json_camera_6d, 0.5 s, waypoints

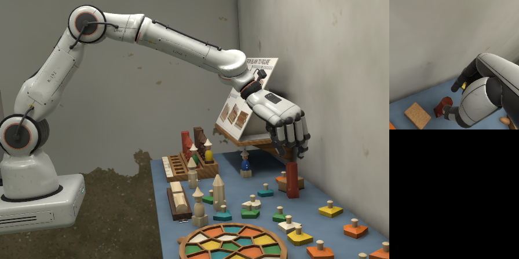R 272 61 1285, 22 92 31, 71 6 -70, 21, tips 21 37 176, 22 97 178, 9 62 105, -14 57 94, -30 56 84. Base. Camera 433, -8 -98 -17
{"arm": {"position": [0.272, 0.061, 1.285], "rotation": [0.665, -0.375, 0.646, 0.714, 0.064, -0.697], "gripper": 0.021, "thumb": [0.021, 0.037, 0.176], "index": [0.022, 0.097, 0.178], "middle": [0.009, 0.062, 0.105], "ring": [-0.014, 0.057, 0.094], "little": [-0.030, 0.056, 0.084]}, "base": [0.000, 0.000, 0.000]}

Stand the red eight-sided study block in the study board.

{"arm": {"position": [0.275, 0.103, 1.292], "rotation": [0.659, -0.375, 0.652, 0.720, 0.063, -0.691], "gripper": 0.026, "thumb": [0.021, 0.033, 0.176], "index": [0.022, 0.100, 0.178], "middle": [0.009, 0.062, 0.105], "ring": [-0.014, 0.057, 0.094], "little": [-0.030, 0.056, 0.084]}, "base": [0.000, 0.000, 0.000]}
